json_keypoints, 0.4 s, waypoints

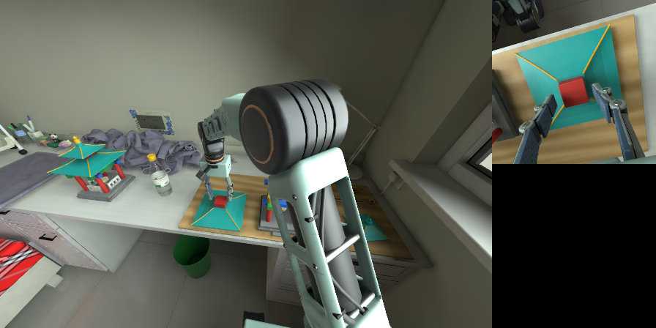R 442 321 93, -1 -1 -100, -2 100 -1, 66. Base. Camera 6 148 589, 79 12 -59, 15 -99 0
{"arm": {"points": [443.0, 321.4, 213.0, 442.7, 277.8, 93.3, 441.4, 363.7, 92.8]}, "base": [0.0, 0.0, 0.000]}

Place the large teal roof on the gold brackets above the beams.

{"arm": {"points": [442.2, 321.3, 189.9, 442.0, 277.7, 70.2, 440.6, 363.5, 69.7]}, "base": [-0.1, 0.2, 0.000]}
